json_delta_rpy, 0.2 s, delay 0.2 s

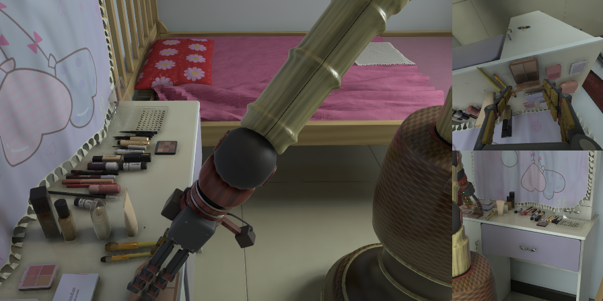R 293 755 67, 39 38 -84, -59 81 9, 72. Camera -75 952 607, 56 -57 -59, -72 -70 0

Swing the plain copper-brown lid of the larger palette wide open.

{"arm": {"position": {"x": 6.9, "y": 6.1, "z": 3.4}, "rotation": {"roll": -5.7, "pitch": 5.5, "yaw": -0.3}, "grip": 0.47}}
